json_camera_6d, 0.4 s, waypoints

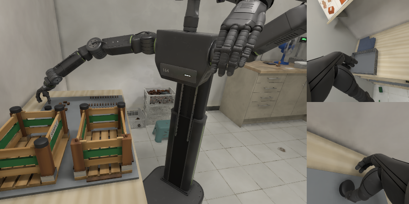R -675 -3 1090, -7 90 43, -96 -18 22, 54, tips 12 6 105, 20 73 105, 6 73 106, -8 34 55, -18 32 50. L 141 -74 348, -6 90 42, 58 -31 75, 81, tips 13 10 103, 18 -89 104, 3 -90 105, -11 -90 102, -24 -88 86. Base. Camera 570, 7 -90 -42
{"right": {"position": [-0.675, -0.003, 1.090], "rotation": [-0.272, 0.397, -0.877, -0.960, -0.176, 0.218], "gripper": 0.054, "thumb": [0.012, 0.006, 0.105], "index": [0.020, 0.073, 0.105], "middle": [0.006, 0.073, 0.106], "ring": [-0.008, 0.034, 0.055], "little": [-0.018, 0.032, 0.050]}, "left": {"position": [0.141, -0.074, 0.348], "rotation": [-0.809, -0.296, 0.508, 0.584, -0.310, 0.750], "gripper": 0.081, "thumb": [0.013, 0.010, 0.103], "index": [0.018, -0.089, 0.104], "middle": [0.003, -0.090, 0.105], "ring": [-0.011, -0.090, 0.102], "little": [-0.024, -0.088, 0.086]}, "base": [0.000, 0.000, 0.000]}

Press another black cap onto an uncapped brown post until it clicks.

{"right": {"position": [-0.668, 0.015, 1.105], "rotation": [-0.272, 0.397, -0.877, -0.960, -0.176, 0.218], "gripper": 0.055, "thumb": [0.012, 0.007, 0.105], "index": [0.020, 0.071, 0.105], "middle": [0.006, 0.071, 0.106], "ring": [-0.008, 0.034, 0.056], "little": [-0.017, 0.032, 0.050]}, "left": {"position": [0.142, -0.074, 0.347], "rotation": [-0.809, -0.297, 0.508, 0.584, -0.309, 0.750], "gripper": 0.081, "thumb": [0.013, 0.010, 0.103], "index": [0.018, -0.089, 0.104], "middle": [0.003, -0.090, 0.105], "ring": [-0.011, -0.090, 0.102], "little": [-0.024, -0.088, 0.086]}, "base": [0.000, 0.000, 0.000]}
